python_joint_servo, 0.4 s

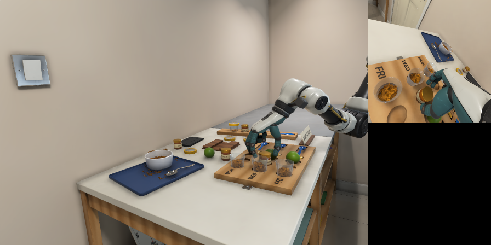R joints 24 10 97 -11 -89 36, 531 -348 55, 0 3 -100, 77 -64 -1, 51, tips 15 14 124, 24 80 126, 6 79 125, -10 41 64, -21 39 58. Torso joints 334. Base. Camera 1140 135 316, -52 -83 -18, -84 54 -7
arm.servo_j([0.421, 0.177, 1.701, -0.198, -1.560, 0.630])
arm.gripper.move(0.051)
arm.move_thumb(0.015, 0.014, 0.124)
arm.move_index(0.024, 0.080, 0.126)
arm.move_middle(0.006, 0.079, 0.125)
arm.move_ring(-0.010, 0.041, 0.064)
arm.move_little(-0.021, 0.039, 0.058)
torso.move(0.334)
base.move(0.000, 0.000, 0.000)

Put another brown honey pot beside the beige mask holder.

arm.servo_j([0.481, 0.410, 1.630, 0.083, -1.507, 0.536])
arm.gripper.move(0.052)
arm.move_thumb(0.015, 0.013, 0.124)
arm.move_index(0.024, 0.081, 0.126)
arm.move_middle(0.006, 0.080, 0.125)
arm.move_ring(-0.010, 0.041, 0.066)
arm.move_little(-0.021, 0.039, 0.059)
